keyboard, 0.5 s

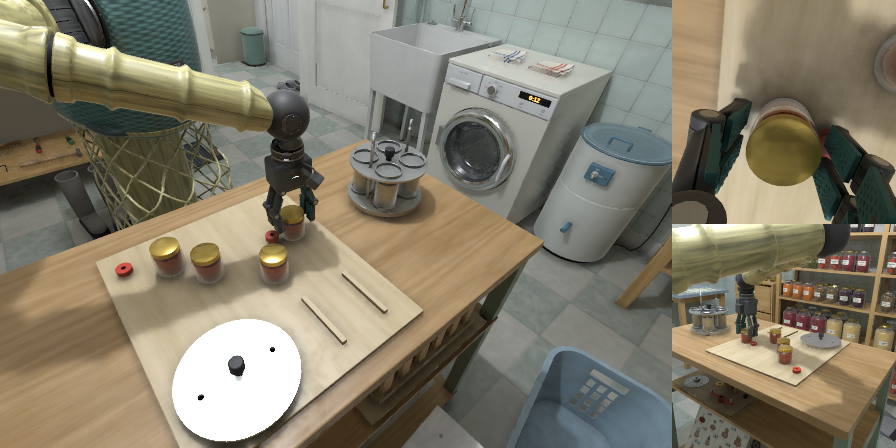R -81 504 611, 0 100 0, -83 0 -56, 66. Base. Camera 565, 2 65 76, 100 -3 0

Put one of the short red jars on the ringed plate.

> d1 r8 x20
